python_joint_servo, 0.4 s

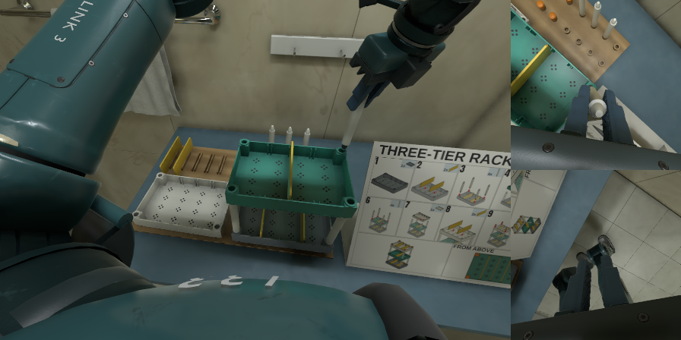R joints 131 72 -121 131 -76 88 -99, 330 -280 253, 1 1 -100, -43 -90 -1, 14. L joints 117 9 -103 78 -80 96 -65, 517 49 339, 22 26 -94, 78 -63 0, 16. Torso joints 405. Base. Head 29 47. Camera 99 38 552, 60 33 -73, 48 -88 0
right.servo_j([2.279, 1.249, -2.115, 2.284, -1.328, 1.529, -1.720])
right.gripper.move(0.014)
left.servo_j([2.044, 0.158, -1.806, 1.356, -1.401, 1.680, -1.132])
left.gripper.move(0.016)
torso.move(0.405)
base.move(0.000, 0.000, 0.000)
head.move(0.500, 0.819)

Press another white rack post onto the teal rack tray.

left.servo_j([2.030, 0.167, -1.815, 1.374, -1.413, 1.664, -1.123])
left.gripper.move(0.000)
head.move(0.498, 0.819)
